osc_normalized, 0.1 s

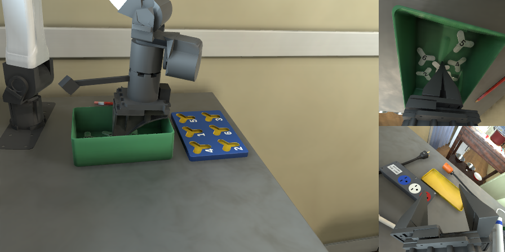R 288 -371 135, 78 45 -43, 62 -56 55, 75. L 247 216 20, -8 -2 -100, -17 99 0, 0. Camera 302 -379 389, 13 86 -49, 99 -10 8

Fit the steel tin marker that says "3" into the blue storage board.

[0.000, 0.000, 0.000, 0.000, 0.000, 0.000, -1.00, 0.008, 0.003, 0.015, 0.002, -0.050, -0.019, 0.47]
